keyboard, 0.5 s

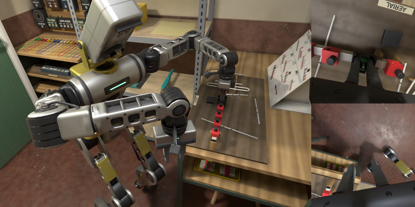R 29 536 421, 0 100 0, -98 0 -18, 35. L 287 643 842, 0 100 0, 34 0 94, 15. Base. Camera 1547, -3 61 79, 100 5 0

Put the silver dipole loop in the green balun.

L> z15
